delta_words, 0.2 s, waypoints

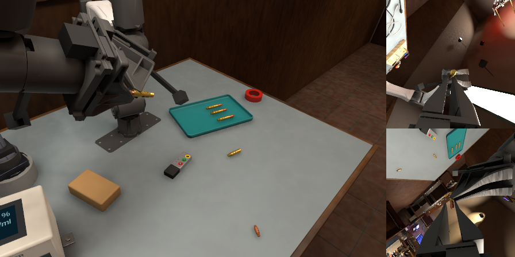R -90 221 355, 69 37 62, -46 -44 77, 18. L -76 232 384, -2 -15 -99, 52 -85 12, 9. Camera 527, 3 62 78, 100 -5 0

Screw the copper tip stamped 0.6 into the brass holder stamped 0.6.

R right 1 up 1 near 1 tipnear 15 ccw 12 tipright 17 L right 0 tipaway 0 close 5
